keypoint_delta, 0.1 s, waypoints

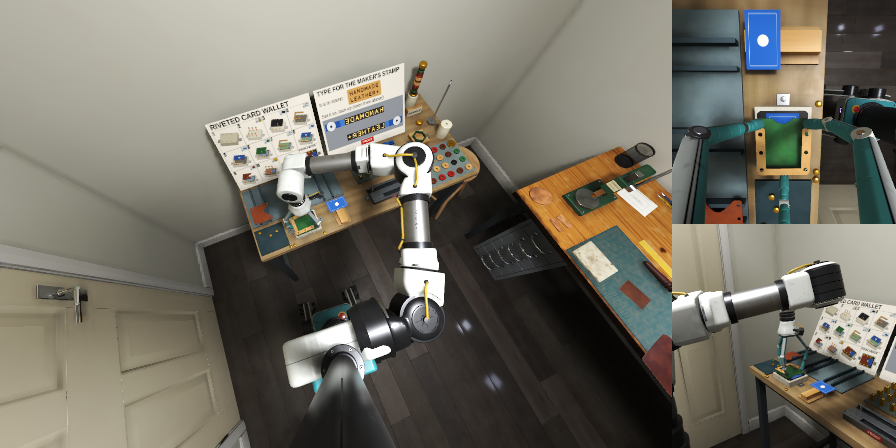R -121 918 370, 6 100 3, -11 3 -99, 88, tips 0 -40 199, 34 20 200, -61 35 200. Camera 968, 0 93 36, 100 0 0

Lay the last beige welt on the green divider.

R500504502498500494499499503t500500501i499501500m504499500
